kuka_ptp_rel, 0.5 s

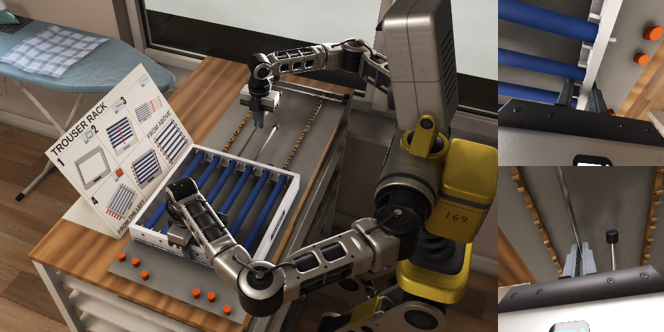R joints 89 39 -88 79 89 -91 -50, 529 -223 58, 0 1 -100, -100 0 0, 7. L joints 84 50 -82 85 86 -93 35, 503 287 48, 0 0 -100, 0 100 0, 24. Torso joints 380. Base. Camera 67 906 1063, 29 -65 -70, -92 -39 -2

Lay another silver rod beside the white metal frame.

R: PTP_REL {A1 0.42, A2 -5.85, A3 -0.69, A4 -0.93, A5 0.30, A6 0.35, A7 4.94}
R: GRIP(0.0)
L: PTP_REL {A1 -0.10, A2 0.02, A3 -0.03, A4 0.02, A5 -0.05, A6 0.12, A7 0.00}
L: GRIP(0.4)
SET_torso({t1 1.0})
